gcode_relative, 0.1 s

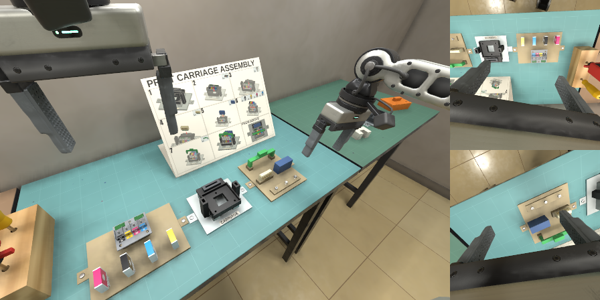R 406 -388 135, 2 19 -98, -12 98 18, 110. L 340 38 322, 0 0 -100, 0 100 0, 110. Base. Camera 121 -25 453, 73 -23 -65, -30 -95 0

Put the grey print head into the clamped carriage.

T1 G91 G1 X4.9 Y-0.8 Z-2.6 A-1.6 B0.1 C1.3 S110.0
